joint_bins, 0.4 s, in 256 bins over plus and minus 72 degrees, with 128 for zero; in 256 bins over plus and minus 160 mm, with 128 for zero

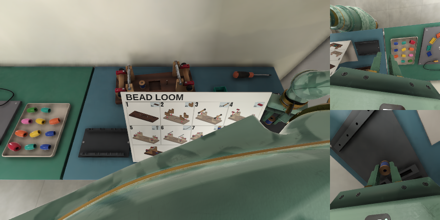R joints 55 104 -105 119 85 -55 -97, 146 -511 50, -12 -2 -99, 73 68 -10, 27. L joints 107 71 -92 125 144 -121 -125, 343 312 314, -7 0 -100, 66 75 -5, 22. Torso joints 425. Base. Head -23 63. Camera 97 -24 595, 42 -18 -89, -39 -92 0

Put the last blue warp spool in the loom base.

131 112 145 133 136 100 124 0 128 128 128 128 128 128 128 50 128 128 128 128 128 128
